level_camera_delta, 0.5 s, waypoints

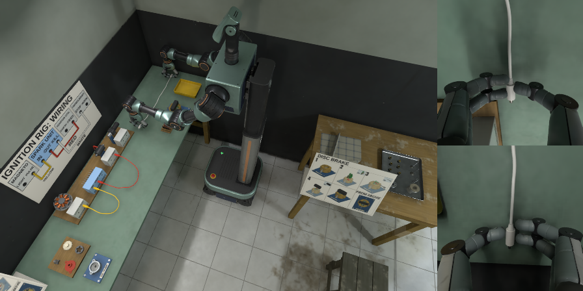R -381 1434 1484, 0 100 0, -98 0 21, 14, tips 0 -16 129, 12 15 131, -12 15 130. L -535 1409 1009, 0 100 0, 92 0 -40, 5, tips 0 13 129, 12 -9 130, -12 -10 130. Base. Camera 1433, -1 85 52, 100 1 0

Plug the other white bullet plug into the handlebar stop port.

R500501500500501500486t500503499i500494500m500494500 L500500500500500500495t500490495i500508496m500509496 B500500500
